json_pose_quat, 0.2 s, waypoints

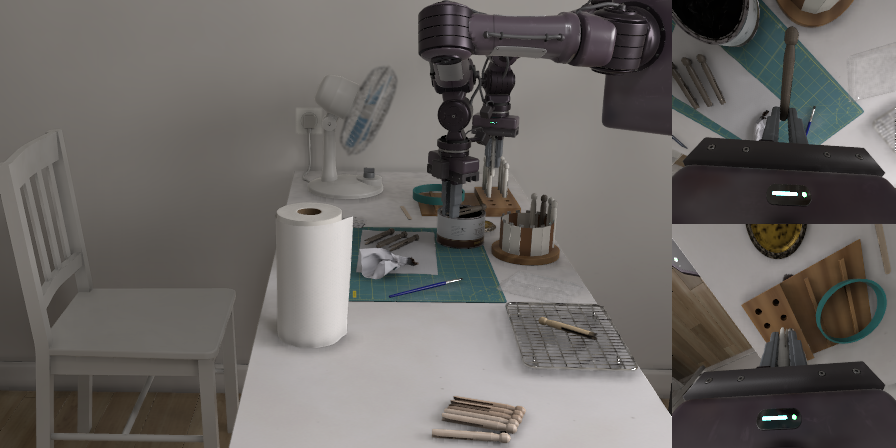R 531 -248 127, 1 0 -100, 97 26 1, 12. L 402 192 128, 0 0 -100, -95 31 0, 11. Base. Camera -503 1812 687, 57 -76 -31, -80 -60 0
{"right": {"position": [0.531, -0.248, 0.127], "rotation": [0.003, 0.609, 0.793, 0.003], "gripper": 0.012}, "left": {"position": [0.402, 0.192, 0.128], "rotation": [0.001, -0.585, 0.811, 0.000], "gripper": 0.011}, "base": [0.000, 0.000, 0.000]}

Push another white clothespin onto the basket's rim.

{"right": {"position": [0.525, -0.240, 0.162], "rotation": [0.002, 0.581, 0.814, 0.001], "gripper": 0.000}, "left": {"position": [0.402, 0.192, 0.127], "gripper": 0.000}}
